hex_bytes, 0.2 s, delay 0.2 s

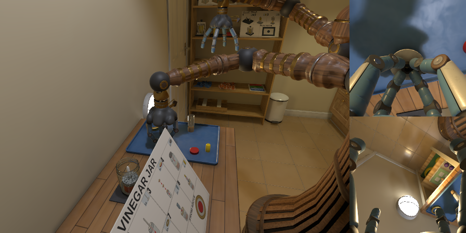R 272 227 1263, 0 100 0, -50 0 -87, 195, tips 0 -110 179, 109 0 179, 0 109 179, -109 0 179. L -63 541 727, 0 100 0, 97 0 25, 18, tips 0 19 178, 20 0 178, 0 -19 178, -17 0 178. Base. Camera 586, -1 50 87, 100 2 0

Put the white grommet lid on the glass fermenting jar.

8048017FD80080080000080080080080080080080080080080080080069D6F7667800800800FB8800800800800800800800800800800800800800800800
